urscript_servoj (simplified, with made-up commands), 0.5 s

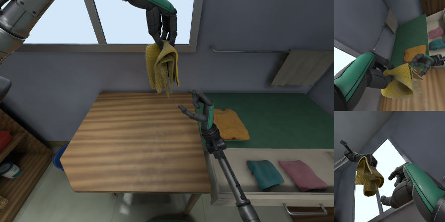R joints 5 4 -9 88 -19 59 86, 475 -70 1072, 33 87 37, 35 -47 81, 32, tips 15 15 124, 15 79 125, 6 44 74, -10 40 66, -21 39 60. L joints 91 30 -55 92 87 -82 3, 498 8 1242, 4 -8 -100, -53 85 -9, 0, tips 15 -44 123, 28 -56 126, 3 -58 126, -12 -51 122, -28 -52 109. Torso joints 316. Base. Head 0 41. Camera 109 0 1375, 71 0 -70, 0 -100 0
right: servoj([0.0840, 0.0725, -0.1494, 1.5304, -0.3273, 1.0365, 1.4975])
right: rq_move(171)
right: set_thumb([0.015, 0.015, 0.124])
right: set_index([0.015, 0.079, 0.125])
right: set_middle([0.006, 0.044, 0.074])
right: set_ring([-0.010, 0.040, 0.066])
right: set_little([-0.021, 0.039, 0.060])
left: servoj([1.5910, 0.5223, -0.9635, 1.6131, 1.5197, -1.4267, 0.0552])
left: rq_move(255)
left: set_thumb([0.015, -0.044, 0.123])
left: set_index([0.028, -0.056, 0.126])
left: set_middle([0.003, -0.058, 0.126])
left: set_ring([-0.012, -0.051, 0.122])
left: set_little([-0.028, -0.052, 0.109])
set_torso([0.316])
set_base([0.000, 0.000, 0.0000])
set_head([-0.0010, 0.7197])

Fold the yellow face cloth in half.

right: servoj([0.1805, 0.0503, -0.1772, 1.3924, -0.1036, 1.2381, 1.1999])
right: set_ring([-0.010, 0.041, 0.066])
right: set_little([-0.021, 0.039, 0.059])
left: servoj([1.5920, 0.5218, -0.9632, 1.6118, 1.5202, -1.4275, 0.0548])
left: set_thumb([0.020, -0.073, 0.106])
left: set_index([0.020, -0.038, 0.117])
left: set_middle([0.004, -0.047, 0.120])
left: set_ring([-0.012, -0.052, 0.122])
left: set_little([-0.028, -0.053, 0.109])
set_head([-0.0020, 0.7204])
